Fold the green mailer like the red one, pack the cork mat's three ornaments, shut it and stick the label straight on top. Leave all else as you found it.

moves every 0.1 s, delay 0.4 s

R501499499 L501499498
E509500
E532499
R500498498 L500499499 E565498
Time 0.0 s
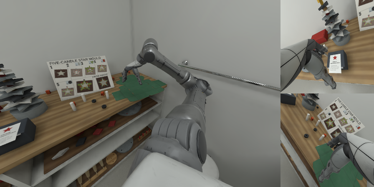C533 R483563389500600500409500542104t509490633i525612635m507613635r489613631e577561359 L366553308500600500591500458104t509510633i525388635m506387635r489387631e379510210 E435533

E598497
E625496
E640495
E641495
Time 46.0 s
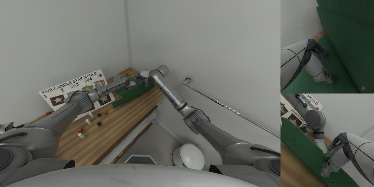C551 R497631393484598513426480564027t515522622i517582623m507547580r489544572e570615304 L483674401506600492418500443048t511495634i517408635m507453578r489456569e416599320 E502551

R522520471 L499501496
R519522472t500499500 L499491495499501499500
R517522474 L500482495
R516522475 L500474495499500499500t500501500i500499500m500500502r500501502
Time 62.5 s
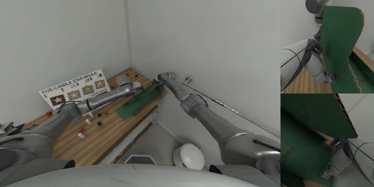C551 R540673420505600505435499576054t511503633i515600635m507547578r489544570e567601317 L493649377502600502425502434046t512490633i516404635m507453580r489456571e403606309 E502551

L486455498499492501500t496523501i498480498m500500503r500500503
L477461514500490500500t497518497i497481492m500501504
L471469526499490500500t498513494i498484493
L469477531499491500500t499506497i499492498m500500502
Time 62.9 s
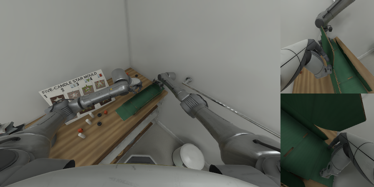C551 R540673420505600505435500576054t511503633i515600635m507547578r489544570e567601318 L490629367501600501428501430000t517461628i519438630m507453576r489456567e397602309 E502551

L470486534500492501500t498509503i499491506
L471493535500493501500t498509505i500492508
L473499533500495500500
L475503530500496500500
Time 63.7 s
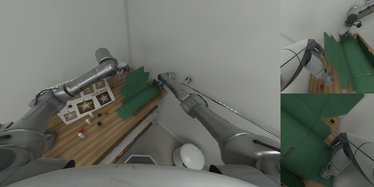C551 R540673420505600505435500576054t511503633i515600635m507547578r489544570e567601317 L468611387501600500446501416040t513488629i516410631m507453580r489456571e389589314 E502551

L482494523
L485483520
L491484512
hold
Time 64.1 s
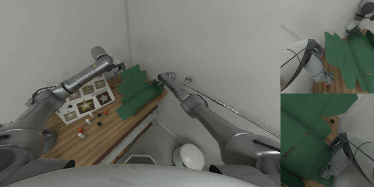C551 R540673420505600505435499576054t511503633i515600635m507547578r489544570e567601317 L458614398501600500448501414041t513488630i516410631m507453580r489456571e387587314 E502551

hold
L502501501
hold
hold
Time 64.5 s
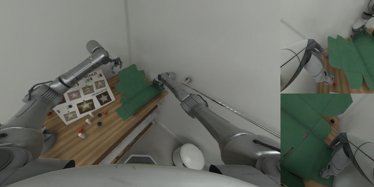C551 R540673420505600505435499576054t511503633i515600635m507547578r489544570e567601317 L452609405501600500449500414041t513489630i516410631m507453580r489456571e387582316 E502551

L502500501
L503501502
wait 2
L502500501
hold
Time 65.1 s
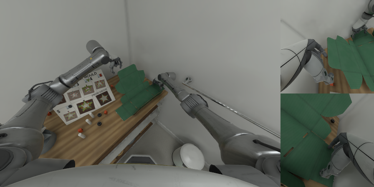C551 R540673420505600505435499576054t511503633i515600635m507547578r489544570e567601317 L452609405501600500449501414041t513489630i516410631m507453580r489456571e387582316 E502551

R503510494 L501500493
R501492495498499500500m500500501r500500501 L500500475
R497474494499498501500t500499500i501498500 L499501459
R491457491500495501500m500500502r500499502 L499501450501499500500
R486455483499491501500i500499500 L498505448501499499500
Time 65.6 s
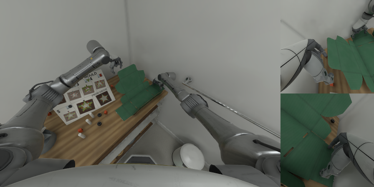C551 R540673420505600505435499576054t511503633i515600635m507547578r489544570e567601317 L452609405501600500449501414041t513489630i516410631m507453580r489456571e387582317 E502551

R481464476498486501500 L497513451501498498500
R478475472498483502500 L497522456501498498500
R477482472497482502500 L498529461502497497500
R478487473497482502500 L498532464503497497500
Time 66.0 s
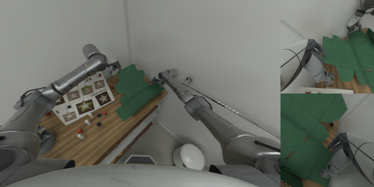C551 R538664416504600504432500573054t511503634i516599635m507547580r489544571e573603312 L451610389500600501450501414041t513489630i516410631m507453580r489456571e378585306 E502551

R479491474498481501500 L498534464503496497500
R480495475498481501500 L498534464503496497500
R480498476498481501500 L498534465503496496500
R480500478499481501500 L498535466503496496500
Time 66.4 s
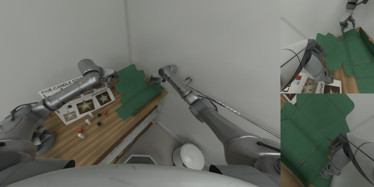C551 R529652407502600503417500556054t511503634i516599635m507547580r489543572e579604311 L450618372504600505453506412041t513489630i516410631m507453580r489456571e371594292 E502551

R481502480499482501500 L497535466504496497500
R482507481499482500500 L498534466504496497500
R483516481500482500500 L498534465504496497500
R485525484500485500500 L498530471503497497500
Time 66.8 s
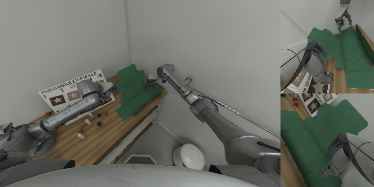C551 R520650397501600501405501531054t511503634i516599635m507547580r489543572e579603311 L449632357509599510459513410041t513489630i516410631m507453580r489456571e369606272 E502551

R491536489499491500500 L499516484
R498540496 L501504495
R501538499
R501531499 L501500500
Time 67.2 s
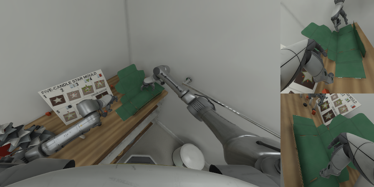C551 R512654389501600501400501505054t511503634i516599635m507547580r489543572e575603313 L448647343513598516465520408041t513489630i516410631m507453580r489456571e372616249 E502551

R501523498501500500500
R500515498
R502515497
Rt500502501i500502501
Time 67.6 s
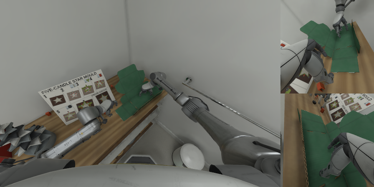C551 R509670387501600500400501496054t511503634i516599635m507547580r489543572e569605312 L448651339514597518466522408041t513489630i516410631m507453580r489456571e373618242 E502551

hold
R503516498i501503501
hold
Rt500503500i500504500
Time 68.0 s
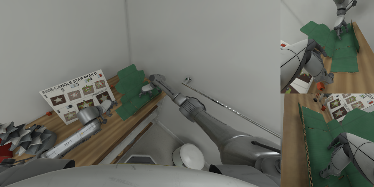C551 R509674389499600502400499496054t511502633i516597635m507547581r489543572e566605315 L447651340514597518466522408041t513489630i516410631m507453580r489456571e373618244 E502551

hold
hold
Ri500505500 L499499502
hold
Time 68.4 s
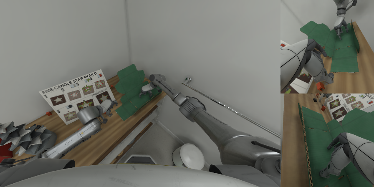C551 R509673389499600501400499496054t511502634i516597636m507547581r489543572e566605315 L447651341514597518466522408041t513489630i516410631m507453580r489456571e373618245 E502551

hold
Rt500503501
Ri500505499
hold
Ri500506499 Lt501493501i500492500m500500504r500501501
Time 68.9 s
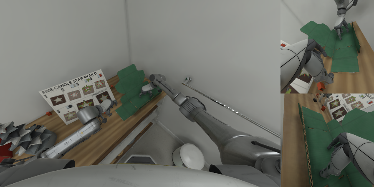C551 R509673389499600501400499496053t511503633i516597636m507547581r489543572e566605315 L447651341514597518466522408041t513489630i516410631m507453580r489456571e373618245 E502551

Lt504472503i502480499m499494526r500501514
Lt509444496i506452486m497454553r498481546
Lt514426479i508451479m495396535r494429555
Lt513436470i509467482m498397505r493394521
Ri500506499 Li507488491m503435480r495413490
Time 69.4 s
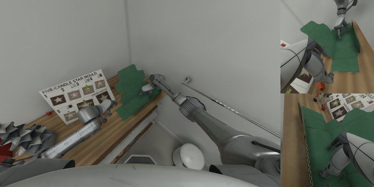C551 R509673389499600501400499496053t511503634i516598635m507547581r489543572e566605315 L447651341514597518466522408040t513487630i516408632m507453581r489456571e373618245 E502551

Ri500507499 Lt503486488i504492493r498459480
Rt500503500 Lt501495495i502497498m502496497r499489491
Lt500501499i502508507m501540519r501515510
Ri500507500 Lt499506499i503520516m501597506r504573517
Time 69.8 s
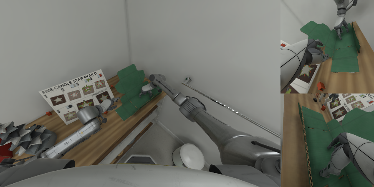C551 R509673389499600501400500496053t511503634i516598635m507547581r489543572e566605315 L447651341514597518466522408040t526413617i524354613m502360630r483390631e373618245 E502551

Lt498513499i503524517m501609458r507607481
Lt498514499i502518511m501569437r507586444
Lt499509500r503535438
Lt499506501i499508504
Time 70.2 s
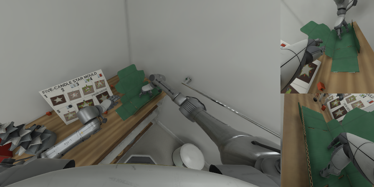C551 R509673389500600501400500496053t511503634i516598635m507547581r489543572e566605315 L447651341514597518466522408032t530398604i529351611m505350624r481352613e373618245 E502551

hold
hold
Lm500500497e509509494
Lt500501500e524520485
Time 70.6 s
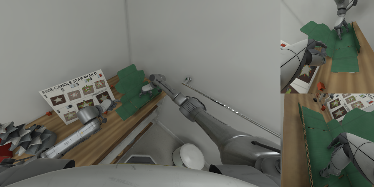C551 R509673389499600501400499496053t511504634i516598635m507547581r489543572e566605315 L447651341514597518466522408000t528411602i532375628m506458581r489460583e373618245 E502551

Le534526481
Le539527481
Lm501500497e543526483
Le546524485
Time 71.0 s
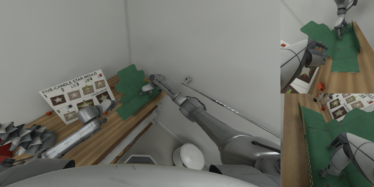C551 R509673389499600501400499496053t511504634i516598636m507547581r489543572e566605315 L447651341514597518466522408000t527414603i531381631m505458575r489459564e374619244 E502551

Rt500502501 Le549522487
Le549519490
L500501501500499501500e535512494
Le515505498
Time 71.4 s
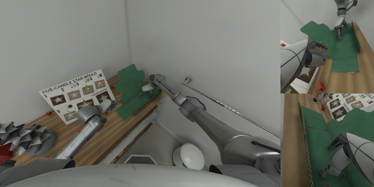C551 R509673389499600501400499496053t511504634i516598636m507547581r489543572e566605315 L447651341515597518466522408000t527415602i531381631m505458574r489459564e390630236 E502551

Ri499507499
hold
L500500501
L499501502500501499500
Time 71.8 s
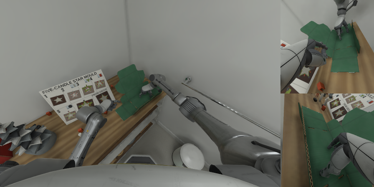C551 R509673389500600501400500496053t511504634i516598636m507547581r489543572e565605315 L447651341514597518467522408000t527415602i531381631m506457574r489459564e408638232 E502551

L495507507499506497500
Rt500501500i500508499 L489514512498512495500
L486517515497515493500
L485518515497515493500
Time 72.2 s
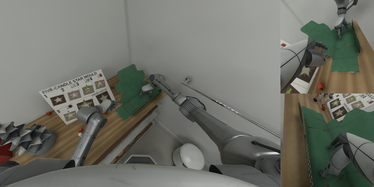C551 R509673389500600501400500496053t511504634i516598636m507547581r489543572e566605315 L447651341514597518467522408000t527415602i531381631m506457574r489459564e409638232 E502551

L486520516497515493500
Rt500501500 L487525517497514493500e471483525
L490531516498509494500
L494535515499505497500
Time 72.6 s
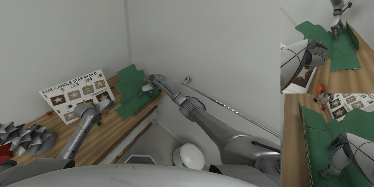C551 R509673389500600501400500496053t511504634i516598635m507547581r489543572e566605315 L443657345524596512453522415000t527415602i531381631m506457574r489459564e396633236 E502551

L496531518500502499500
L497525521
L498515523
L499506524
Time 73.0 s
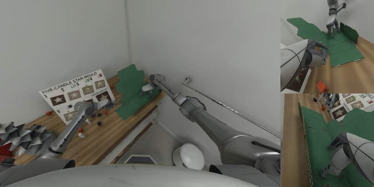C551 R509673389499600501400499496053t511504634i516598635m507547581r489543572e566605315 L439668351533594504441524423000t527415602i531381631m506457574r489459564e385627246 E502551

L504502522
Ri499508499 L510502517500499500500
Rt500501500 L515501503500493500500
L518499488501487500500
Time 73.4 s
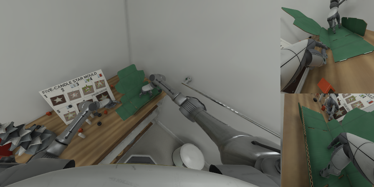C551 R509673389499600501400499496053t511504634i516598635m507547581r489543572e566605315 L438677360534594503440524423000t527415602i531381631m506457574r489459564e386627255 E502551

L519498480502484500500
Rt500500501 L519497479502484500500
L520496484502485502500
L521495489503487504500
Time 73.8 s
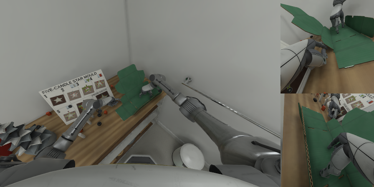C551 R509673388499600501400499496053t511503634i516598636m507547581r489543572e566605314 L442678364534594505446524420000t527415602i531381631m506457574r489459564e390628259 E502551

L522494491503489505500i501500500
L522494491503489506500e547510479
L522494495502489506500e543507485
Ri500505499 L523494499502489507500i502501500e539504492
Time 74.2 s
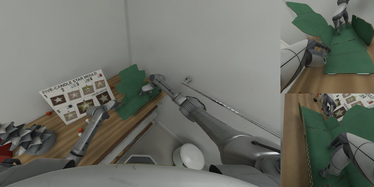C551 R509673389499600501400499496053t511503634i516598636m507547581r489543572e566605315 L450676357530594515464526410000t527415602i530381631m506457574r489459564e406637244 E502551

Rt500504500i500496500m500500499r500501499 L524494501502489507500e538502495
Rt500509500i501490500m500500496r500500497 L524494503501488507500e538501498
Rt500511500r500500497 L527495508501487507500i501499499e538500506
Rt500509500i500494501m500500496r500500497 L530496514501487507500i501498499e534499514
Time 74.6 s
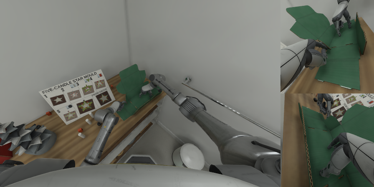C551 R509673389500600501400500496053t511504634i516598636m507547581r489543572e565605315 L459673354520595523477527406000t527415602i531382631m506457574r489459564e425641236 E502551

Rt500508500i500496501m500500497r500500497 L527499519501490505500e524499521
Rt500506501i500497501m500500497r500500497 L521502522500492502500i501499500e513499525
Rt500505501i500498501r500501498 L514505523500494500500i500499500e503499527
Rt500504501 L508506523500495500500e495499527
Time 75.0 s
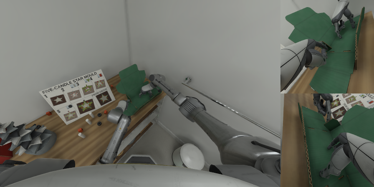C551 R508673389499600501400499496054t511502634i516597635m507547577r489543569e565605315 L467671355507596526490527404000t527415602i531383631m506457574r489459564e441642235 E502551

Rt500503500i500499500m500500501r500501501 L503508522i500498500e487499526
Rm500500502r500500502 L499509520e482499524
Rm500500503 L497508516e483499519
Ri500500501r500499502 L496505508i500498499e483500511
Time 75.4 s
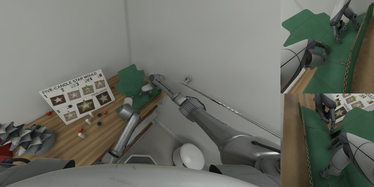C551 R508673389499600501400499496054t511502634i516597635m507547574r489544565e565605315 L477672365500596527502527404000t527415602i531382631m506457574r489459564e447642245 E502551

Rt500503501m500500502 L497494485500502500500i500499499e469501496
Rr500500502 L496485465500504499500e452501486
Rm500500501 L488489464500507498500e444498484
Rm500500501 L479498474499510497500i499501500e453496481
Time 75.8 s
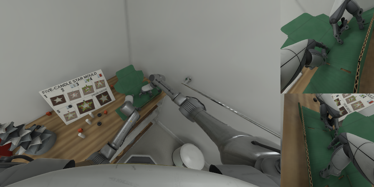C551 R508673389499600501400499496054t511502633i516597635m507547576r489544567e565605314 L477675372499596527504527404000t527415602i532381631m506457574r489459564e442641255 E502551

Rt500502500 L476501481499511496500
L477501480499509497500
L489504469500503500500m500500497
L501507462500498503500i500500501
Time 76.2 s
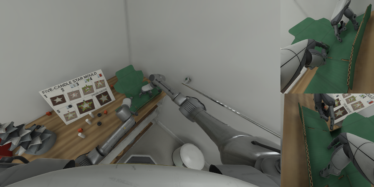C551 R508673389499600501400499496054t511502634i516597635m507547577r489544569e565605315 L473671360502596528497528404000t527415602i532380630m506457574r489459564e424641252 E502551

L505505473500497503500
hold
Li500501500m500500497
L500501502
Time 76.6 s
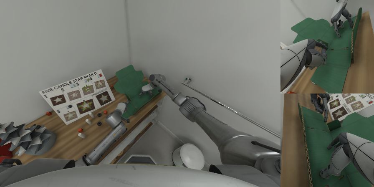C551 R509673389499600501400499496054t511502633i516597635m507547578r489544569e566605314 L467672349507596527489528405000t527415602i531381630m506457573r489459564e412639241 E502551

hold
hold
L500501500m501500498
hold
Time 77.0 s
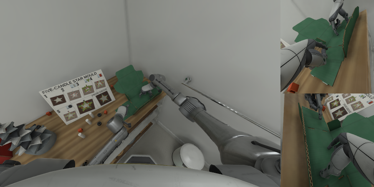C551 R508673389499600501400499496054t511502633i516597635m507547578r489544569e565605315 L467673344504596528490528404000t527415602i531381631m505457572r489459564e414639234 E502551

hold
L500501501
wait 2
L500501481501498501500
L500503461502496501500e508496455
L506504452503495500500e513494446
L513504455503495500500e518493450
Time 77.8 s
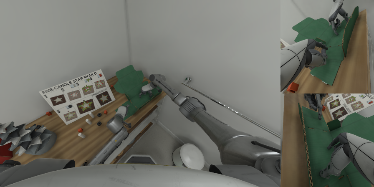C551 R508673389499600501400499496054t511502633i516597635m507547578r489544569e565605315 L467673344504596527490528404000t527415602i531382631m506457571r489459564e414639234 E502551

L524506462503496500500e516494466
L534508472502496500500e511497486
L538512493501497500500e508505515
L532515513e509510530
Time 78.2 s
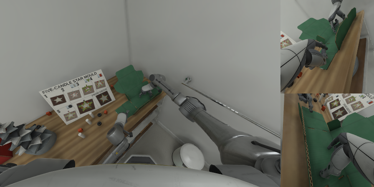C551 R508673389499600501400499496054t511502633i516597635m507547578r489544569e565605315 L469674329502595531496531405000t527415602i531381631m506457571r489459564e418638219 E502551

L504507524498503500500
L476496528496506500500
L469491533495507499500
L477490538495508499500e468499544
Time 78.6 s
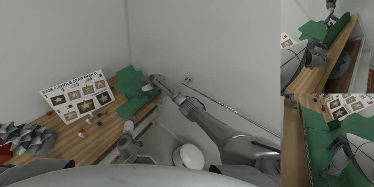C551 R508674389499600502400499496054t511502633i516597635m507547578r489544569e565605315 L480677320500594534500534406000t527415602i531381631m506457571r489459564e423637213 E502551

L488490540495510500500e470497552
L497491539495512501500
L505493534496514501500i500498499
L510496528497514500500
